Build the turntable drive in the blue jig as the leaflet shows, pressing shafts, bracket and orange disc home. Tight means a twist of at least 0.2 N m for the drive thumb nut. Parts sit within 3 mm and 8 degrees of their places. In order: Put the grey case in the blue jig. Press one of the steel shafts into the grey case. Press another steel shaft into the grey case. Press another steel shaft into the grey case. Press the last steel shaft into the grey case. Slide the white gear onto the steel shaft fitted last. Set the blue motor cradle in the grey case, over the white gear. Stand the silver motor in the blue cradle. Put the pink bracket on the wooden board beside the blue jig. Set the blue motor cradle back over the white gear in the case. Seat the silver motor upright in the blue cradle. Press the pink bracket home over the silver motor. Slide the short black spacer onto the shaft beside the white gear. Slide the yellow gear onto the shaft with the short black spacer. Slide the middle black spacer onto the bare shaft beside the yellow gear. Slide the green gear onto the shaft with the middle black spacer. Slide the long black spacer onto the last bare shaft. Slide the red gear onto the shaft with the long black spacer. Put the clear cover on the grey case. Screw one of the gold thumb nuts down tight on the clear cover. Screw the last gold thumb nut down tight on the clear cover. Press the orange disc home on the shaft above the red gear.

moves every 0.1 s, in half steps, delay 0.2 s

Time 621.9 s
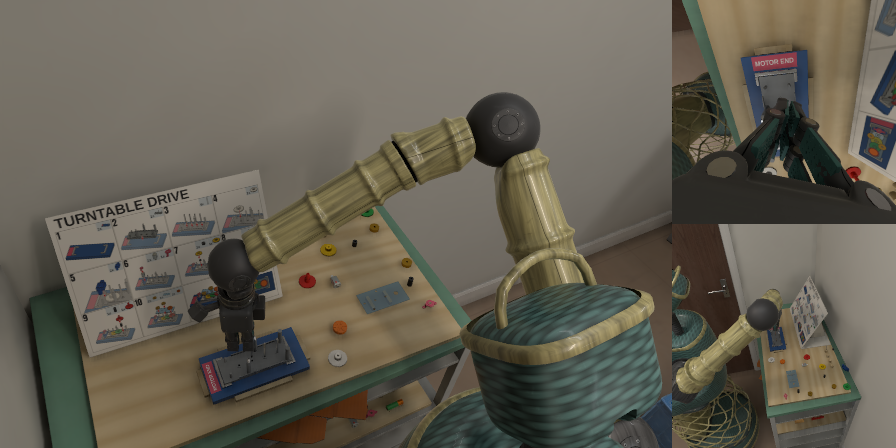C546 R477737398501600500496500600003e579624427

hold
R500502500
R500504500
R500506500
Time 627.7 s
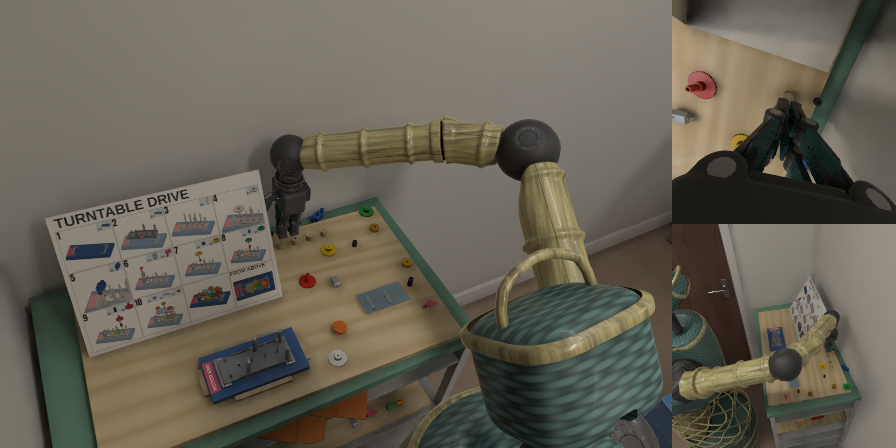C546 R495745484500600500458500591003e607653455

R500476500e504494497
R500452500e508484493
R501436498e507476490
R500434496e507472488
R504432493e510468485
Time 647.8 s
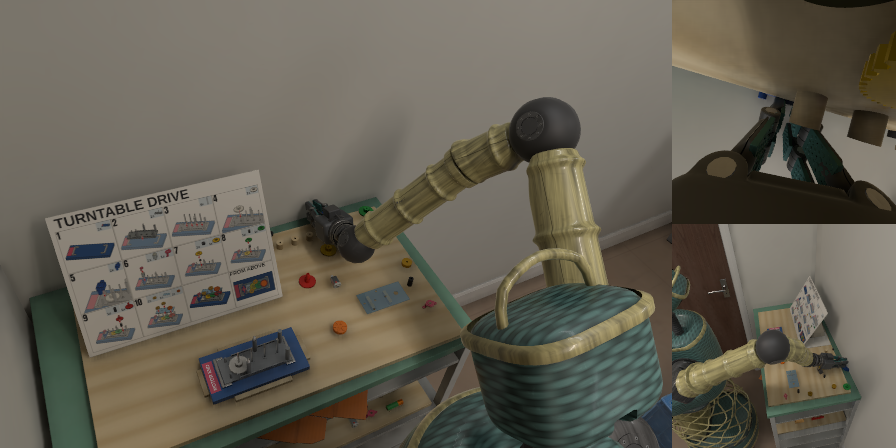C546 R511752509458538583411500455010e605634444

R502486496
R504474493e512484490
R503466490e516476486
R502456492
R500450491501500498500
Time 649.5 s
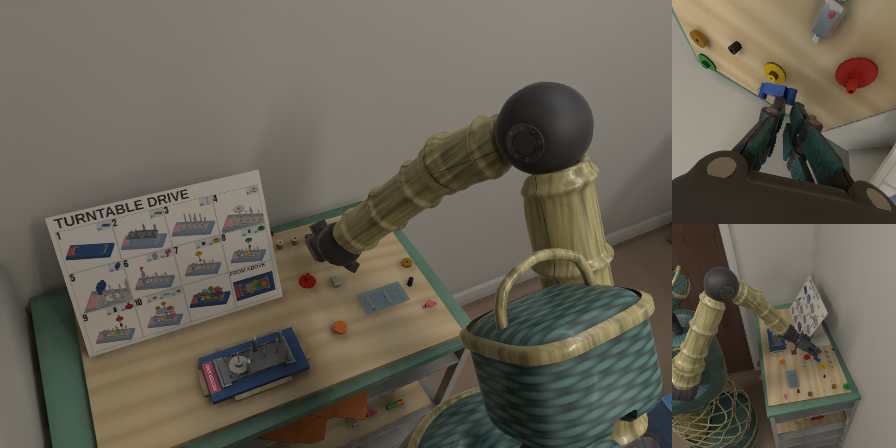C546 R511738464487576564419530449010e576596388

R485504435474496468500e534516559
R482504432474496468500e520522556
R483502434474496468500e507528554
R483508439472496467500
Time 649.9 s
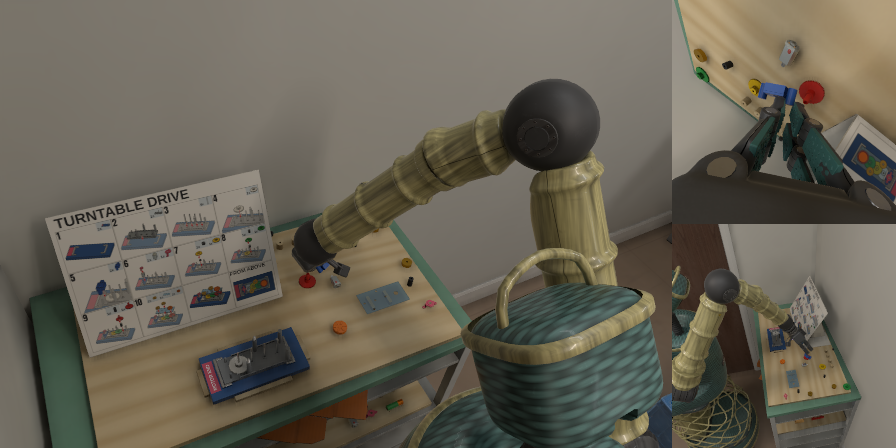C546 R508739451505587550428537442010e582599397

R479514446473496470500
R475526448473496470500
R479538459477496476500
R489552478485498485500
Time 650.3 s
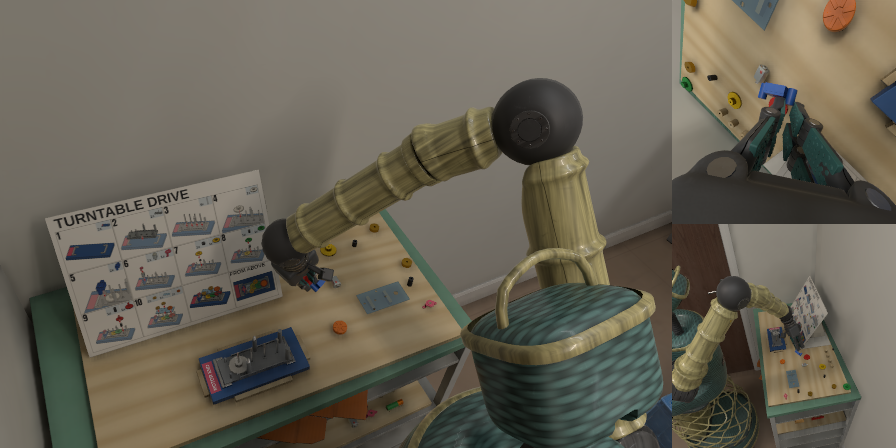C546 R504741440521591535437540433010e577607407

R498546492
R499526497
R498504499500500500500
hold
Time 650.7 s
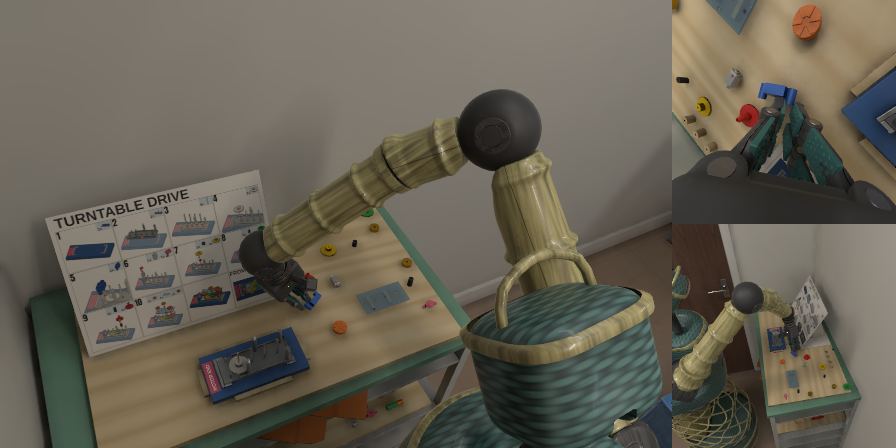C546 R502750436530592527442540429010e571613411

hold
R500502500
R500506500
R500508500
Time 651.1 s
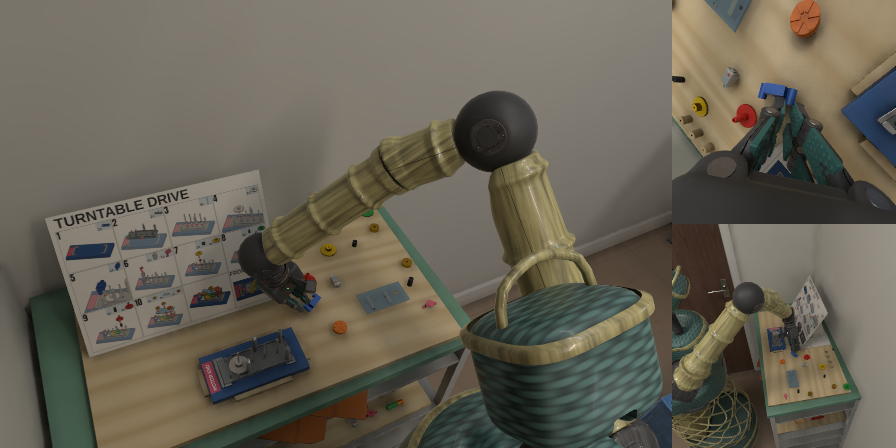C546 R502750436530592527442540429010e571613411

R500508500
R501508498
R501506498
R500504500
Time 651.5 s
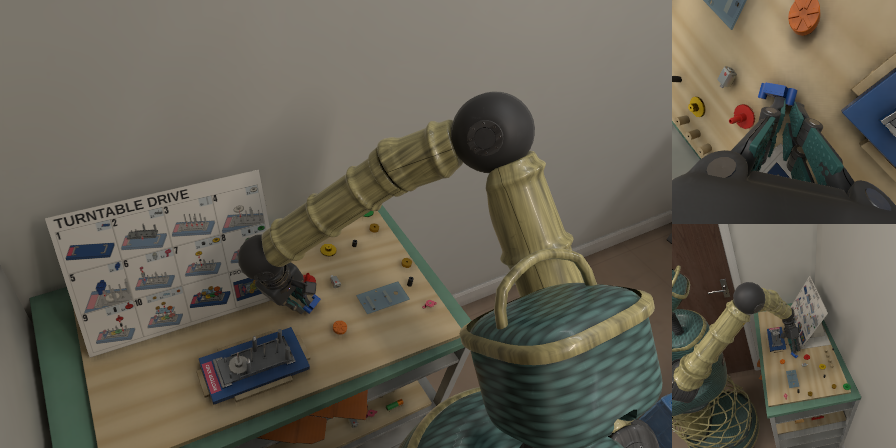C546 R502752436530592527442540429010e570614412

hold
R500504500
hold
R500498500
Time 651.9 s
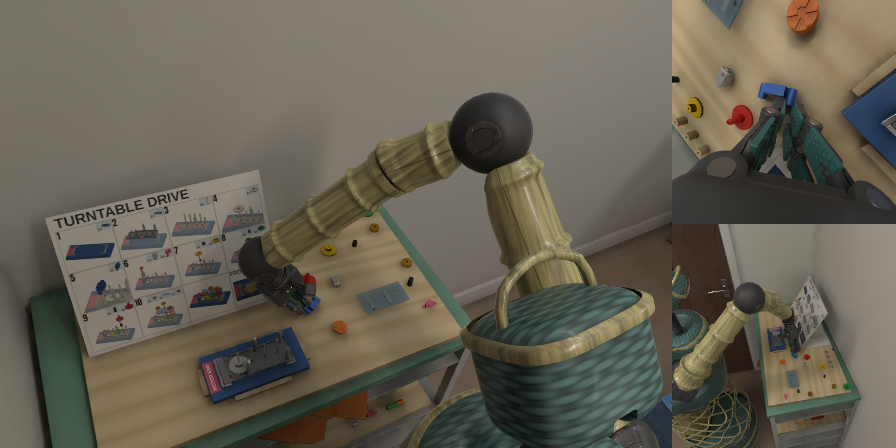C546 R502753436530592527442540429010e570615412

hold
hold
R500500500
hold
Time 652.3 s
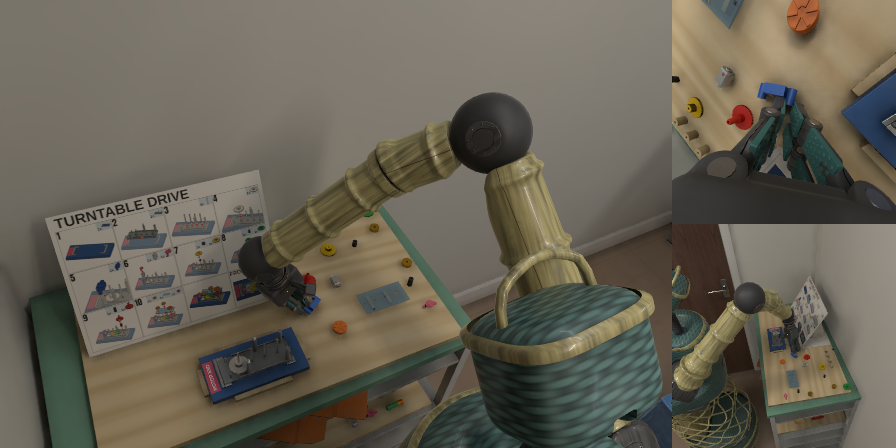C546 R502752436530592527442540429010e570614412

hold
R500500500500500500507
hold
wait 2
R500498500
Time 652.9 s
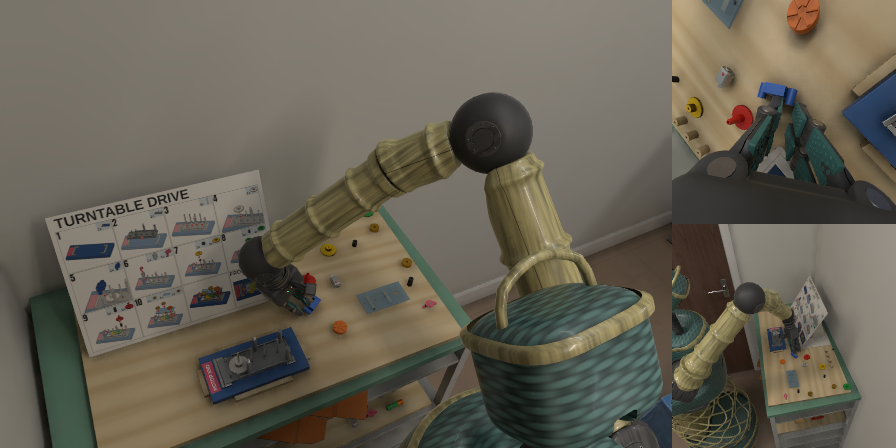C546 R502753436530592527442540429017e570614412

R498496499
R497490496500500500517
R495482493
R495480493
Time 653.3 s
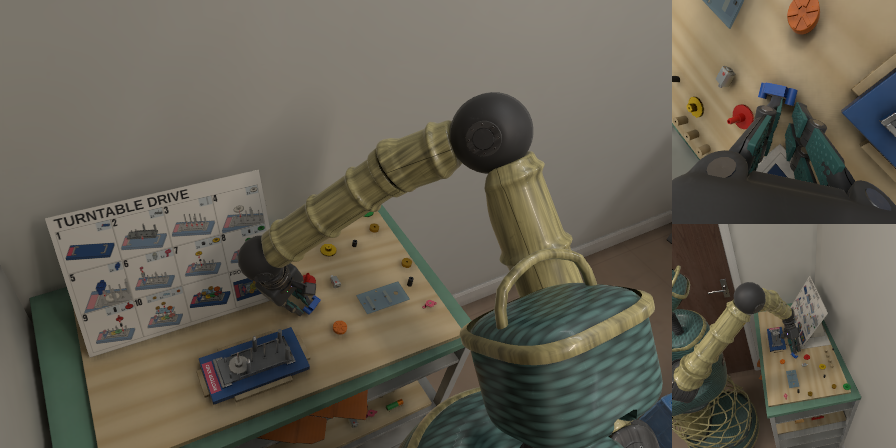C546 R502752436530592527442540429018e570614411

R496486495
R498496499
hold
hold
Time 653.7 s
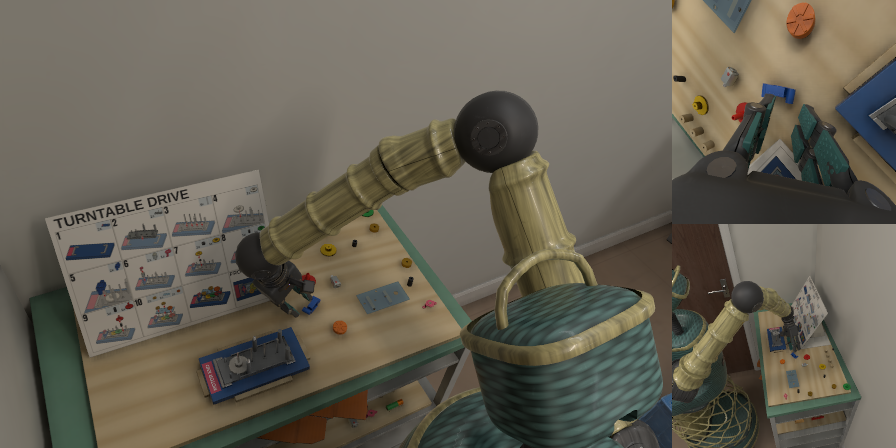C546 R501749435530592527442540429034e571613410

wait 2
R500478500503508506500
R502460501508518515500
R507466499514538528500
R513488498517556541500
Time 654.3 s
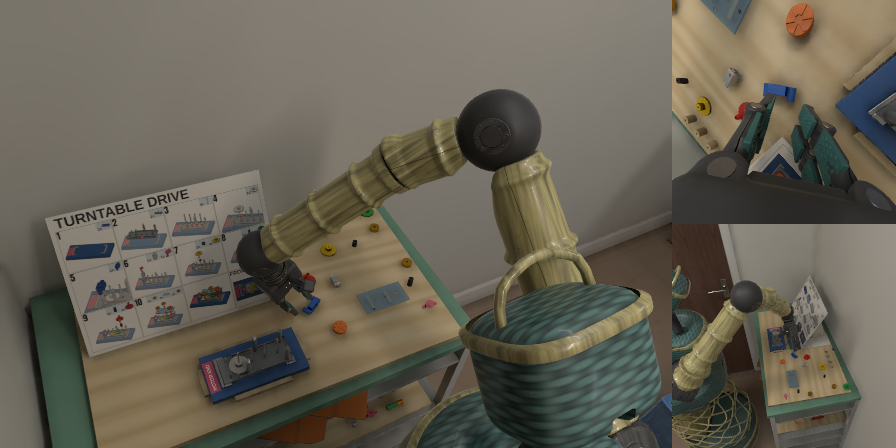C546 R501744435525593528433537436034e574609408

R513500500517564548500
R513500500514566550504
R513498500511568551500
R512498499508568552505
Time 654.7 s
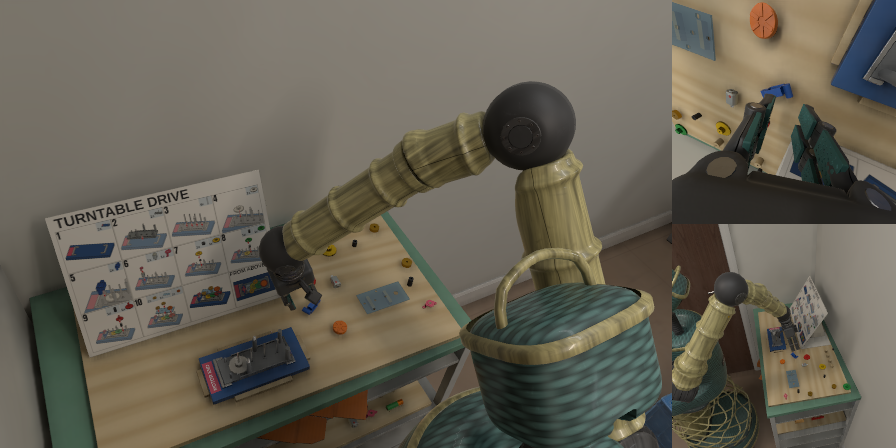C546 R504743435506595532403512480038e577600395

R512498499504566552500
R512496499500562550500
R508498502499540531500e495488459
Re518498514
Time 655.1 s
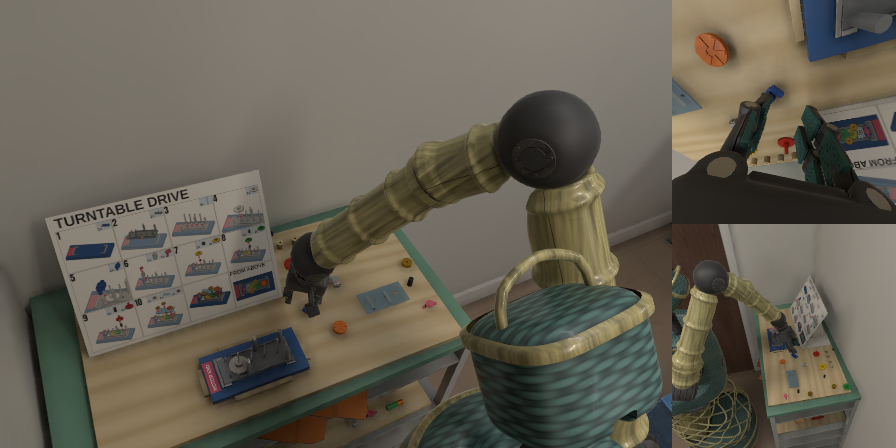C546 R506743434488593535405480522042e574593376

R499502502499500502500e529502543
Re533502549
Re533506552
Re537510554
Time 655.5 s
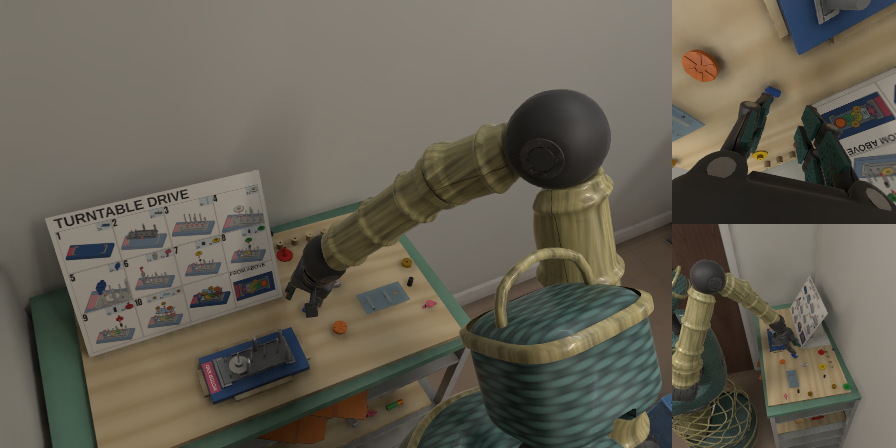C546 R507743435485592536407475527042e579593382

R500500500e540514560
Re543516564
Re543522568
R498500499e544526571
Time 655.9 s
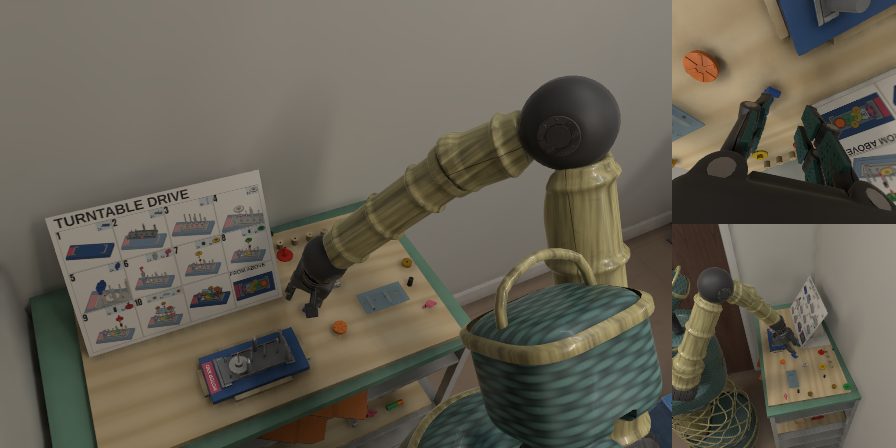C546 R507743435486592536407475527042e587595394

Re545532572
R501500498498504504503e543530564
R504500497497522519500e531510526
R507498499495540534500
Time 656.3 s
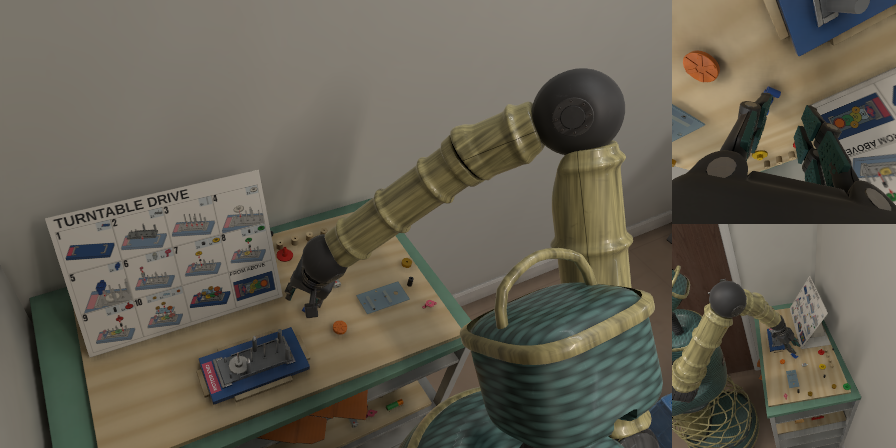C546 R507743435484592536409473531045e596601409

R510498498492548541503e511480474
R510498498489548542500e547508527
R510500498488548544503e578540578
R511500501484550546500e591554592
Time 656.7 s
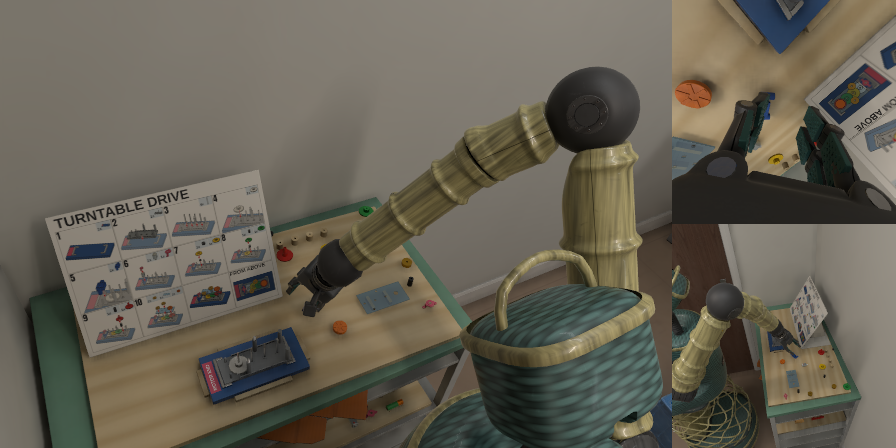C546 R508743434470588538436452560050e602600409

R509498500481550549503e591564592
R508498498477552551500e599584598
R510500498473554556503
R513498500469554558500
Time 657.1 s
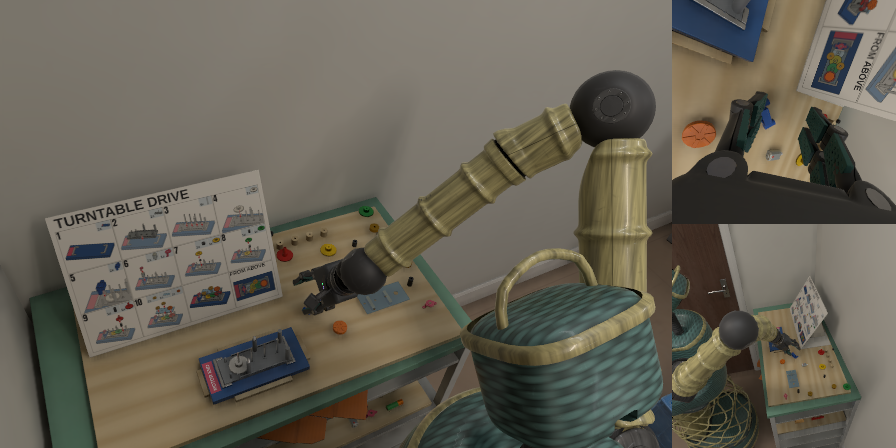C546 R510742434456580540476447581054e622614429

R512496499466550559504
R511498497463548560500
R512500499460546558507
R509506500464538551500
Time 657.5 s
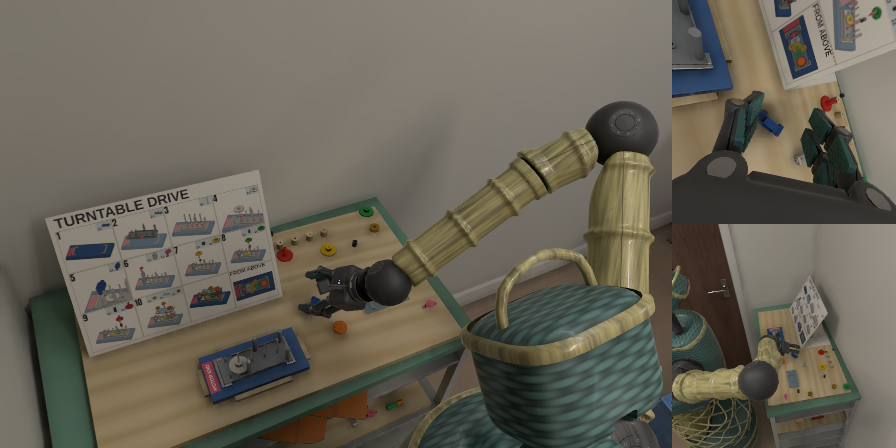C546 R513742434438566542534475591064e644642449

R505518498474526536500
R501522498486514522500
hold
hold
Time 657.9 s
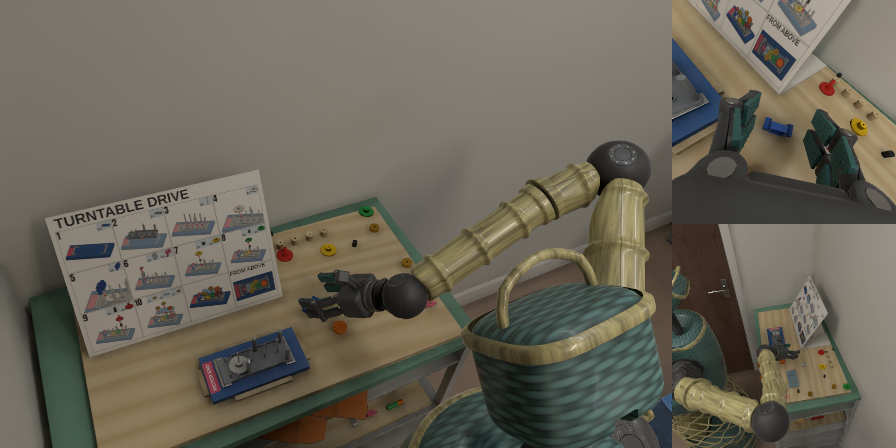C546 R515745435431558543552499585068e655666457

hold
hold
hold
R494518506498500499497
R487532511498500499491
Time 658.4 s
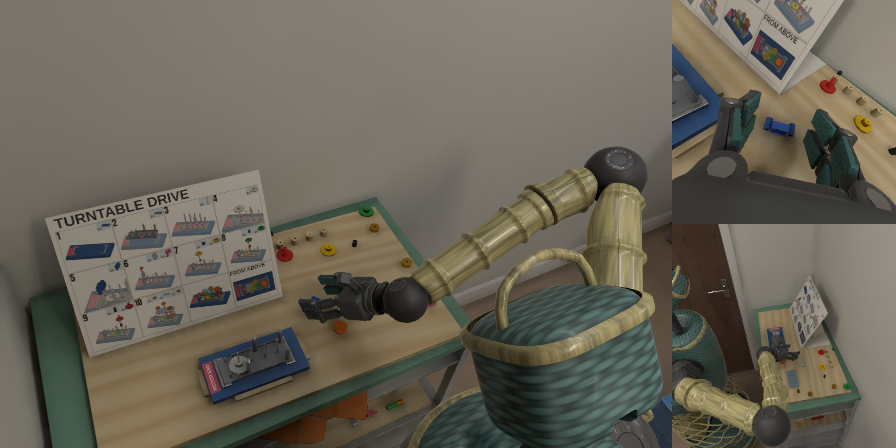C546 R515745435430557543552500585068e656667457

R488532510
R494520503
R500508500
R500502500
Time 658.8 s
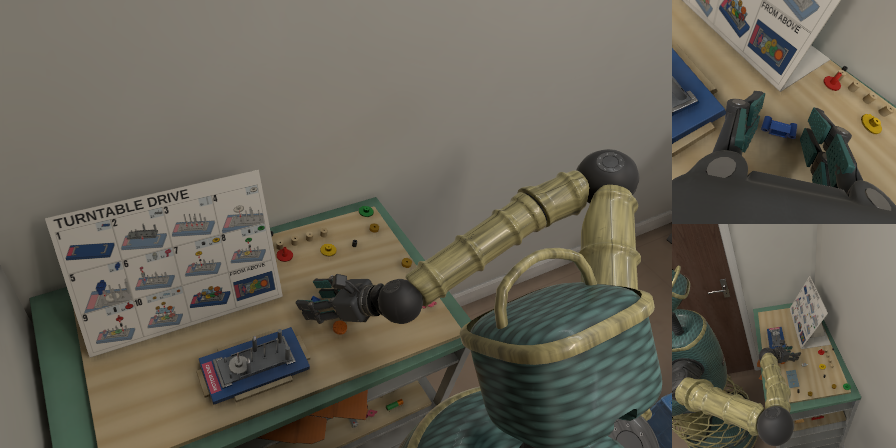C546 R513751436430558542552500585059e653671459

hold
hold
R500500500500500500486
hold
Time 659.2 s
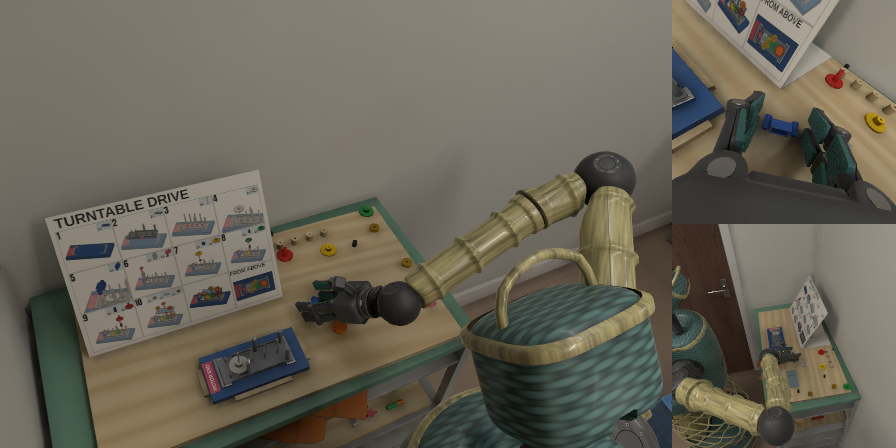C546 R513751436430558543552500585059e653672459

hold
hold
hold
R498500499500500500495
hold
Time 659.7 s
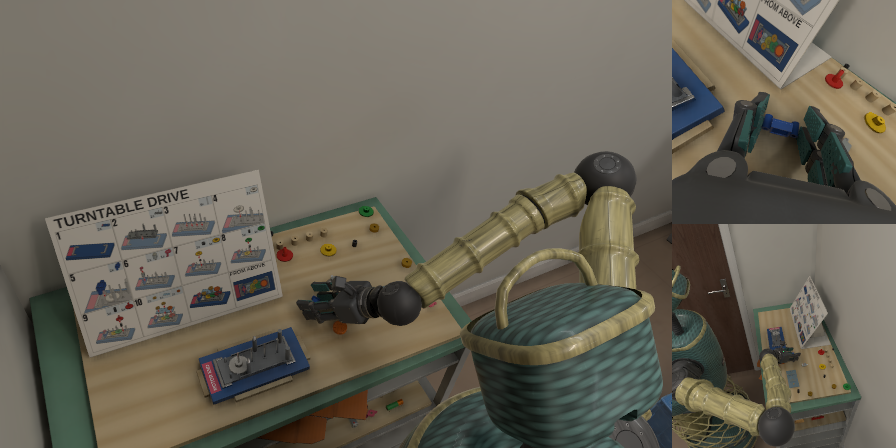C546 R513751436430558543552500585048e653672459

hold
hold
R500478500
R500454500
R500436500
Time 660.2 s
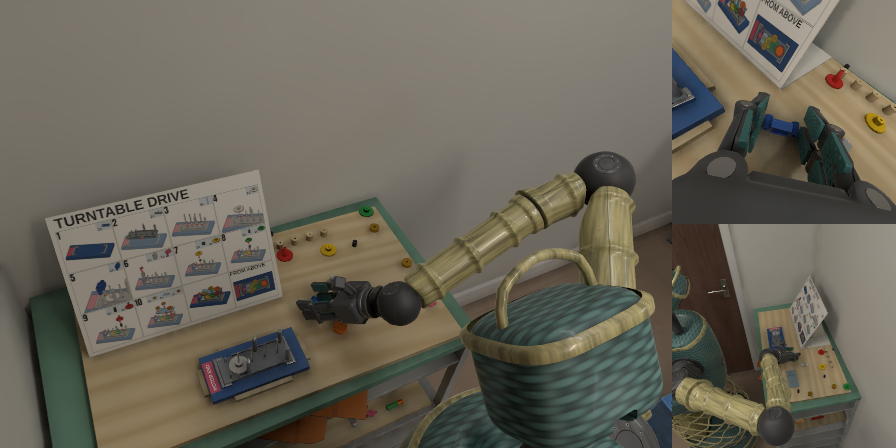C546 R513750437430558543552500585048e654671459

R498432499501500498500
R496434495502500496500
R490436490503498490500
R473448474506494472500
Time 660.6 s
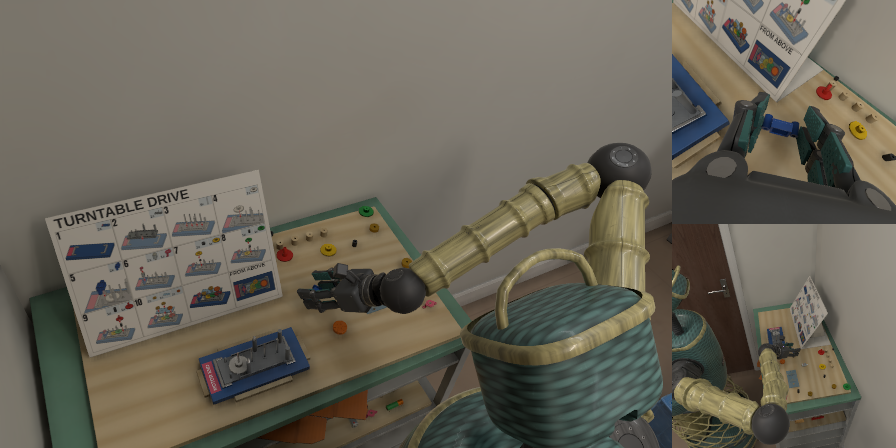C546 R513736436431558543552499585048e656659454

R455464460508490455500
R446482448508486443500e358370442
R444496447507484440500e351398443
R444502447505482439500e345420442
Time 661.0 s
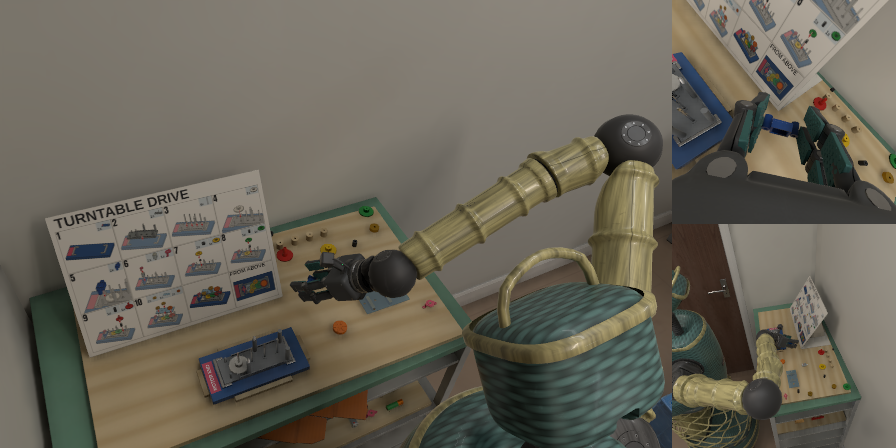C546 R504727429447574542543481588048e636632444

R440502443503480436500e341442442
R433502435500476432500e336470446
R430502431497472428500e332498453
R430502431492470426500e328522458
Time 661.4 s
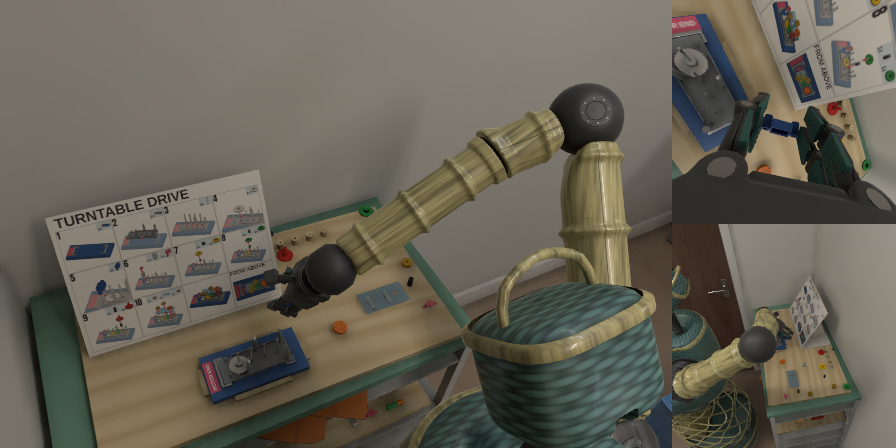C546 R493728418475589539520466592048e602620432

R429500430487470427500e330538457
R427502429484470428500e332554453
R429506430479472430500e335570448
R435518436478474436500e349582447
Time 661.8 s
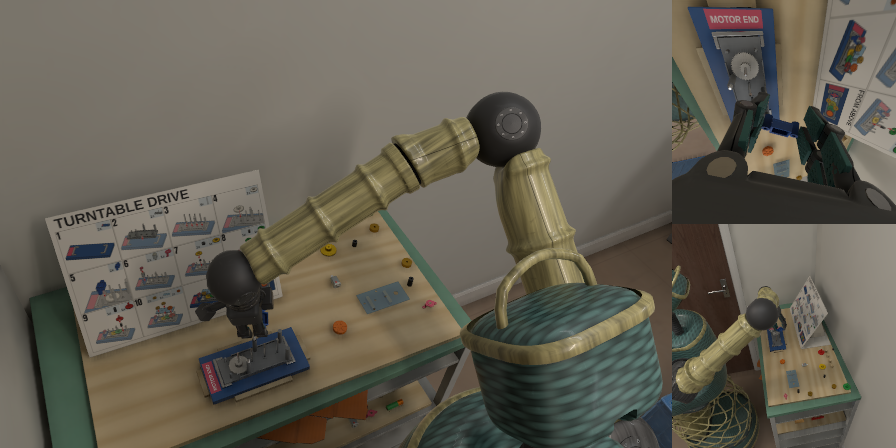C546 R476728401523593530477476594048e566627422

R452548454484482453500e383582460
R473570474490490472500e421570478
R490570493497496489500e457550495
R500552500
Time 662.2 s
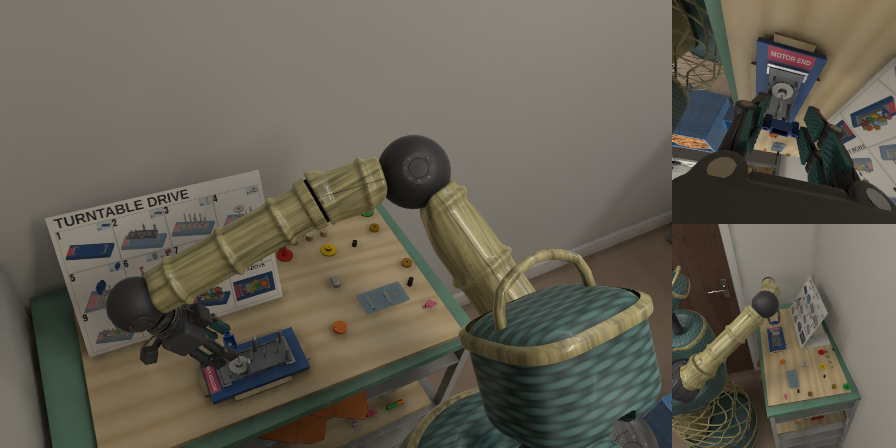C546 R465736390552582523459500591048e540643414

R502526501
hold
hold
hold
